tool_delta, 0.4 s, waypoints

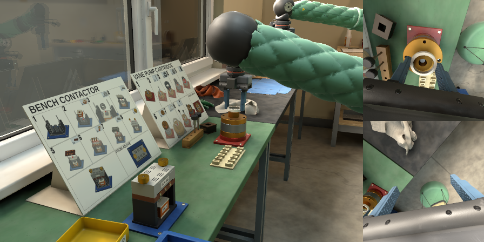R 439 193 1559, 0 100 -1, 87 0 49, 110. L 196 341 1253, 0 100 0, 85 0 -52, 52. Camera 474, 0 30 95, 100 1 0

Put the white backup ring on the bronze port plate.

R500500500500500500500 L498499501500500500494
